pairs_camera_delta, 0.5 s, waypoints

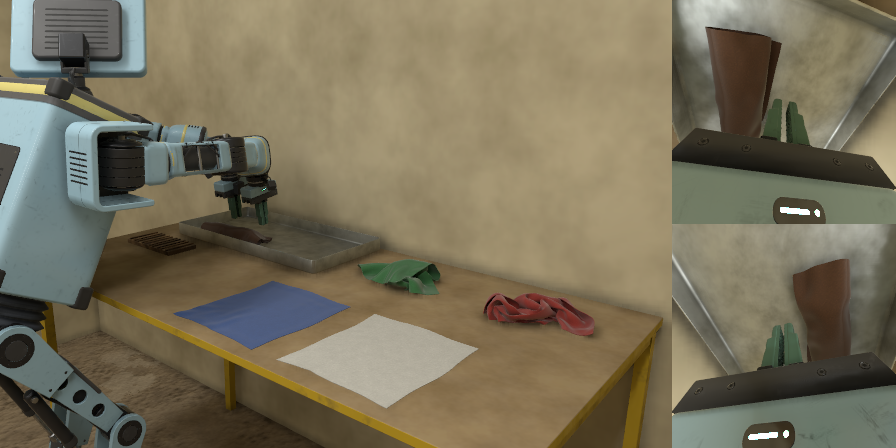R -230 -11 2004, 9 93 35, -64 32 -69, 4. L -326 -33 2078, 9 93 36, 64 -33 69, 8. Base. Camera 1366, 1 -97 -26

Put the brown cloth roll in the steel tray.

R: position x=+2 y=+36 z=+12 rotation rx=+1.0 ry=+0.1 rz=-0.5 grip=+3 | L: position x=+3 y=+35 z=+12 rotation rx=+0.7 ry=+0.2 rz=-0.5 grip=+3 | base forward=+0 left=+0 turn_left=+0.0
